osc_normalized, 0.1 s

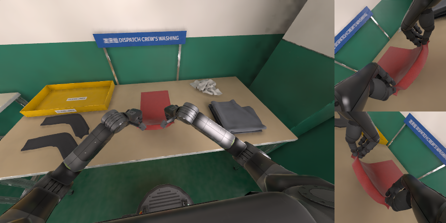R 466 -80 132, 14 0 -99, 91 39 12, 0, tips 15 38 124, 20 54 127, 4 51 125, -13 47 122, -27 49 109. L 467 96 131, 14 0 -99, -91 39 -13, 0, tips 15 -35 125, 22 -50 126, 2 -49 125, -13 -47 122, -28 -49 110. Base. Head -8 48. Camera 72 -11 653, 66 -9 -75, -14 -99 0

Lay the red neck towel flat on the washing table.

[-0.062, 0.001, -0.067, 0.000, 0.034, 0.000, 1.00, 0.000, 0.000, 0.000, 0.000, 0.000, 0.000, 0.000, 0.000, 0.000, 0.000, 0.000, 0.000, 0.000, 0.000, 0.000, -0.065, -0.001, -0.065, -0.001, 0.031, 0.001, 1.00, 0.000, 0.000, 0.000, 0.000, 0.000, 0.000, 0.000, 0.000, 0.000, 0.000, 0.000, 0.000, 0.000, 0.000, 0.000, 0.000, 0.000, 0.000, 0.000, 0.000]
